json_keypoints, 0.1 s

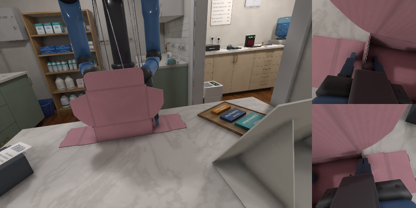R 528 -109 63, 62 0 -78, 1 -100 0, 2. L 513 115 20, 52 0 -85, 0 -100 0, 48. Base. Camera 1106 72 378, -91 11 -41, 16 98 -8
{"right": {"points": [453.9, -109.5, 156.6, 528.3, -98.3, 62.5, 528.5, -120.0, 62.5]}, "left": {"points": [450.8, 115.1, 122.7, 513.6, 81.5, 20.4, 513.3, 149.4, 20.4]}, "base": [0.0, 0.0, 0.000]}

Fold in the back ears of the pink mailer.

{"right": {"points": [454.5, -109.4, 155.1, 528.6, -98.9, 60.8, 528.8, -118.9, 60.8]}, "left": {"points": [448.6, 116.1, 114.8, 512.2, 102.5, 13.0, 512.1, 130.4, 13.0]}, "base": [-0.1, 0.1, 0.000]}
